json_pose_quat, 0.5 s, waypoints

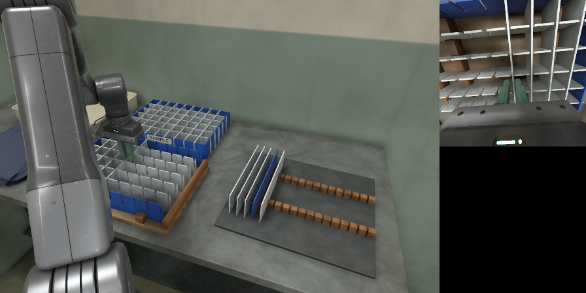R 521 284 90, 2 -1 -100, 0 100 -1, 12. Base. Camera -76 -238 630, 78 29 -56, 35 -94 0
{"arm": {"position": [0.521, 0.284, 0.090], "rotation": [0.008, -0.002, 1.000, -0.003], "gripper": 0.012}, "base": [0.000, 0.000, 0.000]}

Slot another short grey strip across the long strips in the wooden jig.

{"arm": {"position": [0.539, 0.214, 0.153], "rotation": [0.004, 0.002, 1.000, -0.002]}}
